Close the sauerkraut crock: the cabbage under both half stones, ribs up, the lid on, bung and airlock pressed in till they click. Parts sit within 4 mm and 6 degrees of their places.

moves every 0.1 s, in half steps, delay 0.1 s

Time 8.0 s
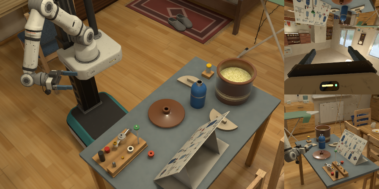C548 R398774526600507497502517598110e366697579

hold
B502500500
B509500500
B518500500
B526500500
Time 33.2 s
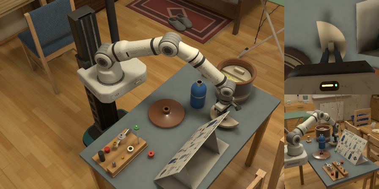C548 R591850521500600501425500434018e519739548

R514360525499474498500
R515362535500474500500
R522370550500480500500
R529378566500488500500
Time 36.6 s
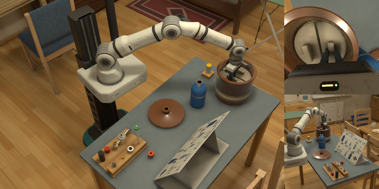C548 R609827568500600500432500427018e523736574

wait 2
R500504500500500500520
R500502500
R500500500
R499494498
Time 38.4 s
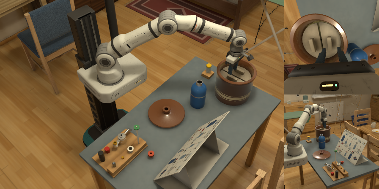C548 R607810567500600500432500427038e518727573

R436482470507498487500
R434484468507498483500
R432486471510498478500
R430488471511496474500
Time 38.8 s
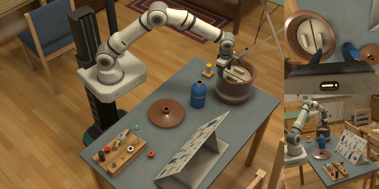C548 R594807561510599505433511427070e506712570

R428488472512496471500
R424490471513496469500
R419494469511500469500
R413498468510506472500
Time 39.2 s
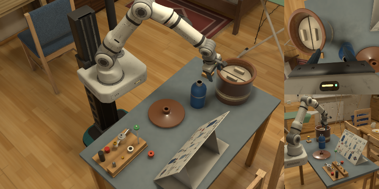C548 R579805555531594514439531427075e490699566

R405504471507518477500
R397512473505528482500
R390528475501538491500
R386542477498544501500
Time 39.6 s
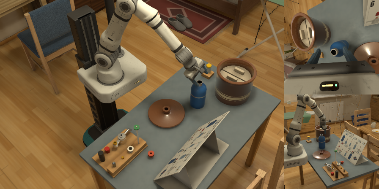C548 R560807550547587513436544437075e474690564

R401550485492540507500
R420550491488534510500
R434548495487532512500
R427562493483536520500
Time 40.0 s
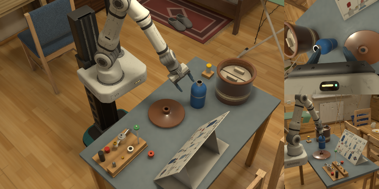C548 R541816547545589495420538454075e466687567

R412582492476544530500
R403598492473546540500
R404604494475544541500
R422592493480532531500
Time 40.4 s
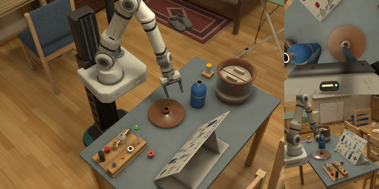C548 R524832545520593471404513476075e475690569

R441574491489520520500
R462550493495508510500
R479530494
R493514498
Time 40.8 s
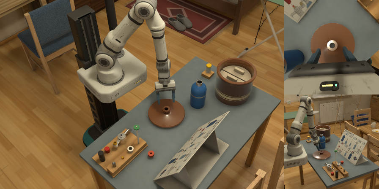C548 R513846543504593462401500488075e492700569

hold
hold
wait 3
R500502500
R503514495
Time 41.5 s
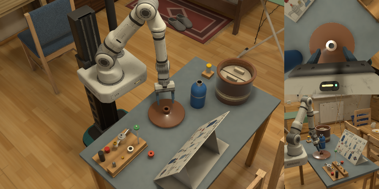C548 R513847543504593462401500488075e494701568

R503530489
R504542484
R503546482
R502538487502500499500
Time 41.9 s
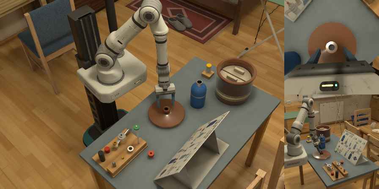C548 R513852541504593462401500488075e499706566

R501526489
R500512494
hold
hold
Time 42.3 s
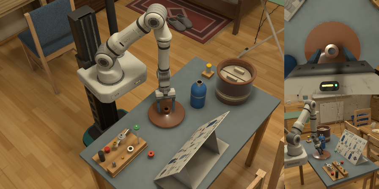C548 R514858539504593463401500488075e503711563

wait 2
R500500500500500500460
R500500500500500500460
R500500500500500500460
R500500500500500500460
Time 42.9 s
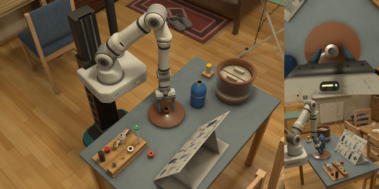C548 R514858539504593463401500488067e504711562

R500500500500500500460
R500500500500500500460
R501500502500500500490
R501500502500500500490
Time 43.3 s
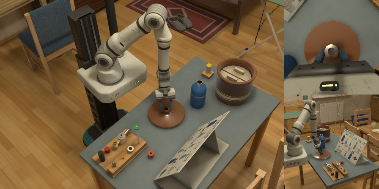C548 R513858539504593463401500488045e504711562

R501500502500500500490
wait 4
R500486500
R502474499
R506458492
R511450482497496497500
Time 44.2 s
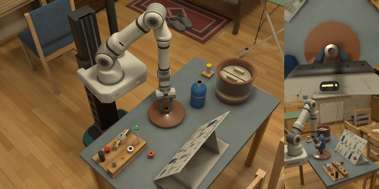C548 R514856539504593464401499488045e502710563

R527428458496484495500
R543416436498468494500
R554406425498448492500
R557410426495432491500
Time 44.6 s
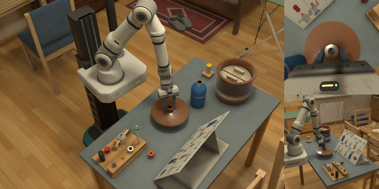C548 R520843530512593465404502473045e491701560

R555414441494428494500
R553420454494430494500
R555422466496430495500
R558416472497426497500
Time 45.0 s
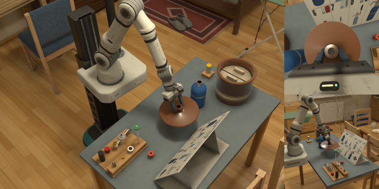C548 R531828518532591474430505429045e476693555

R567410486497422503500
R575406504493420511500
R584410528492420509500
R591422556493424504500
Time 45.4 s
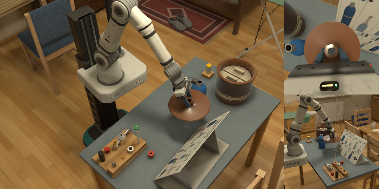C548 R545811517538592493478502403045e469690555

R595436577496430501500
R597448591497440499500
R597462598499450498500
R598472600499460498500
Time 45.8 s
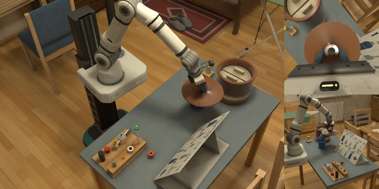C548 R564801532535593509524500403045e474691558

R598482600501476497500
R600486599501494497500
R599490597501514497500
R602494594501528497500
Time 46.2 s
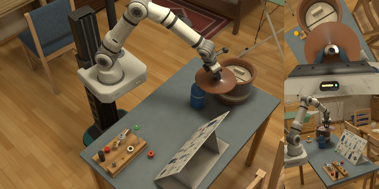C548 R584799551533593513537500407045e485696563

R606498591501532497500
R606502586501530497500
R599504576503524497500
R584504562503516497500
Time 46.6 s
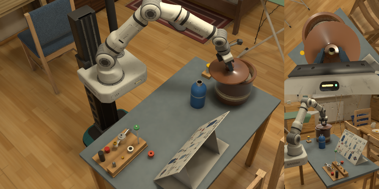C548 R605801567535593505517499402045e498705571

R562502544501508497500
R540500529501504496500
R520498517
hold
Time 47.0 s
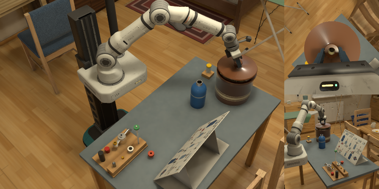C548 R617803575536593504512500401045e508714576

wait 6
R496488501
hold
hold
hold
R497498499
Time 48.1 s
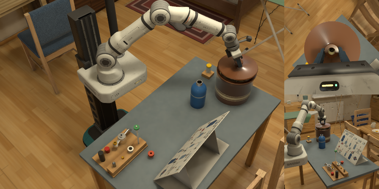C548 R617803576537593504512500401045e509715576

R496506499499500498500
R496514499
R496514501499500498500
R496514501
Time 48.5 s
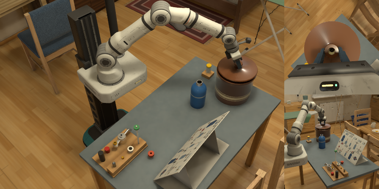C548 R617807575537593504512500401045e509715576

R496512501
R496508501
R496502499
R496500499
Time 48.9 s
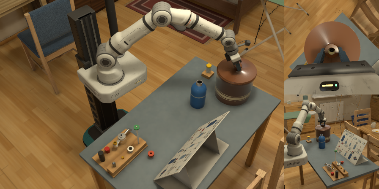C548 R617810576537593504512500401045e511717576

hold
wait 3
R498504501498500501520
R498502501
R498500501
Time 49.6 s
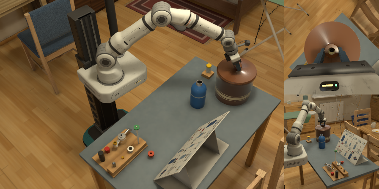C548 R617810576538593504511500401045e511717576

R500496500
R500494500500500500500
R498494501
R494486500
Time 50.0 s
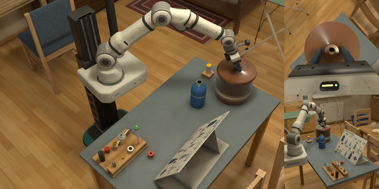C548 R617810576538593504511499401065e511717576

R489476497
R484468495
R478468490500500500496
R465476473
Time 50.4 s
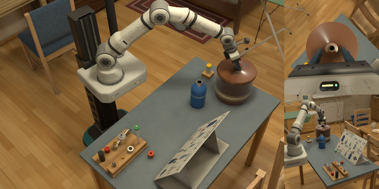C548 R615806575538593504511499401065e508714576

R447488451501504502500
R428498424503512503500
R415502407506520506500
R407508397507528508500
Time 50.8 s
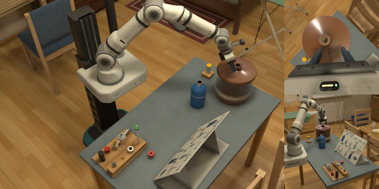C548 R605803566537593503508500400065e501707572

R408510392508536512500
R410516392509540514500
R414522391510544514500
R416528390510544514500
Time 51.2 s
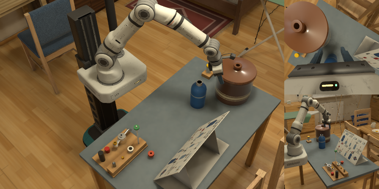C548 R587805545531595501485506401061e492701564

R416534390510544514500
R416538392509544514500
R415544394509544514500
R415550401507544515500
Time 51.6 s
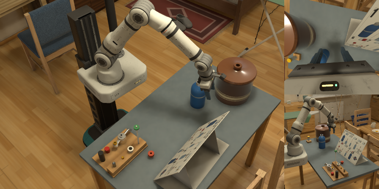C548 R570811524523597500456510411061e488700554

R412558406507542515500
R408558411507542515500
R405558416504542513500
R399558423504542511500
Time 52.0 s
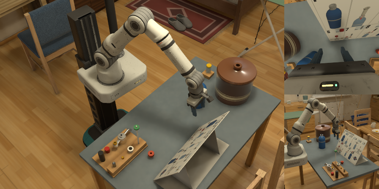C548 R552822505513599500430509429061e486703543

R394558428504542511500
R389556432504542511500
R388554434502540512500
R386552437501532510500
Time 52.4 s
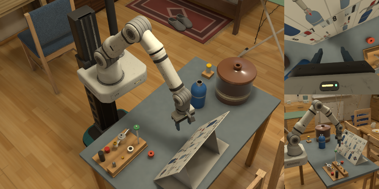C548 R531834490506600500412505452061e483707532

R385550439500526508500
R384548442499516504500
R387546445499510503500
R399538452
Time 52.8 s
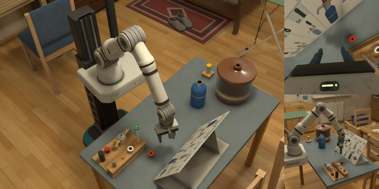C548 R508844477500600501405501470061e476711521

R417532461
R444522473
R466516485
R486508494
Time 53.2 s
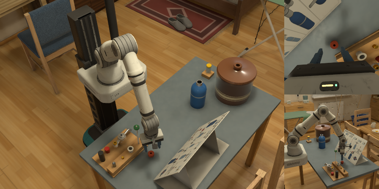C548 R491851469500600501404500472061e468714513

R495502497498500501500
hold
hold
hold
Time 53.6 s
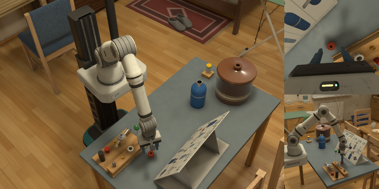C548 R489852468500600500404500471061e467714512

hold
hold
R502502499
hold
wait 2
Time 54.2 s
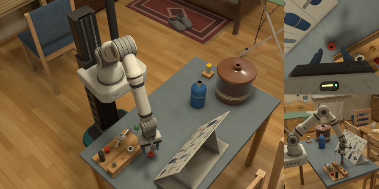C548 R490853468500600500404500471061e468715511

R501512502
R503526501
R503536501
R500538500
R500532500
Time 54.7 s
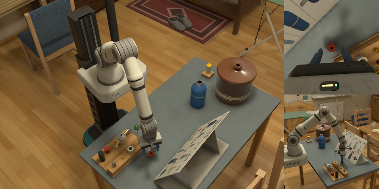C548 R490857468500600500404500472061e469718509

R500524500
hold
R498504501
hold
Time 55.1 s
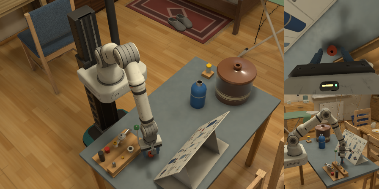C548 R490862468500600500404500471061e470721507

hold
hold
R500498500500498500460
R500498500500498500460
R500500500500500500460
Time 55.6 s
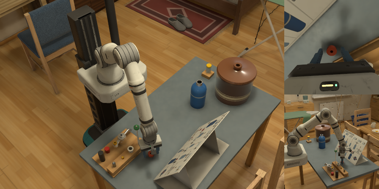C548 R490862468500600500404500471060e470721507

R500500500500500500460
R500500500500500500460
R500498500500500500462
hold
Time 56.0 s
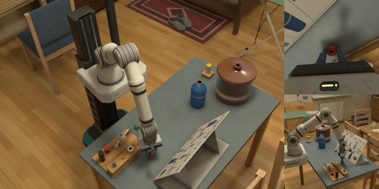C548 R490862468500600500404500471033e470721507

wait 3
R503492501
R508484504
R525476513
R548472525
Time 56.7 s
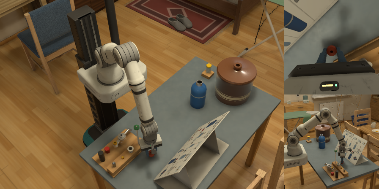C548 R491860469500600500404500471033e470720508

R576464537500498500500
R598456547
R612450551502496499500
R615446554502494499500
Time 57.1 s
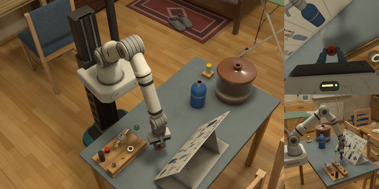C548 R504854475500600500405500470033e477716516

R615444554502492499500
R615442554499492498500
R615440554499492498500
R613438553502494499500
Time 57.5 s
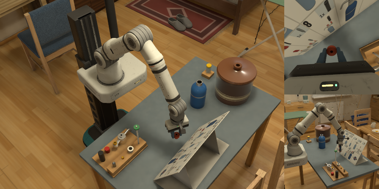C548 R527842486500600500406500466033e486712527

R609434556502494499500
R606434557502494499500
R603432562
R600430565500498500500
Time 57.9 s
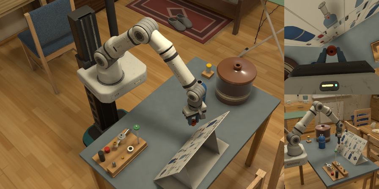C548 R549830497500600500408500462033e492711538

R596430573
R591432579
R587436586501502497500
R583442594
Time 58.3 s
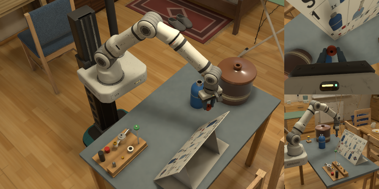C548 R569816511499600500408499461033e497710547

R579448601502504499500
R577454606500506500500
R575460609500508500500
R574464611500508500500
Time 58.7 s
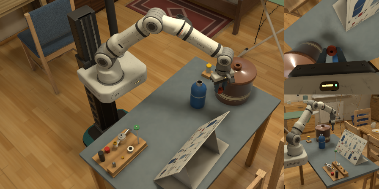C548 R585805531500600500407500464033e503712557

R575470613502506499500
R575476615502506499500
R575482613502506499500
R572484610
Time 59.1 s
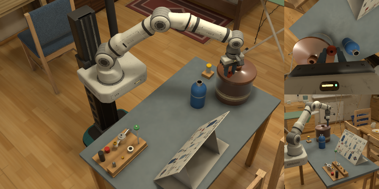C548 R600798553500600500405500468033e511719567

R562490594499502498500
R550494574
R534500548
R519502528
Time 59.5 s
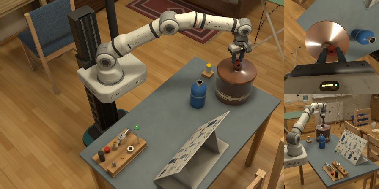C548 R613796572500600500404500470033e520731576

R508502512
hold
hold
hold
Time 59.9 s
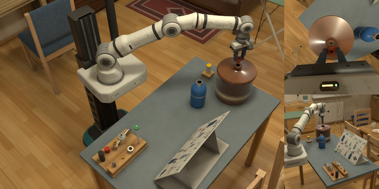C548 R616797576500600500405500470033e523735578

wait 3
R503508497501500502500
R505516496
R505524496499500503500
R501524497
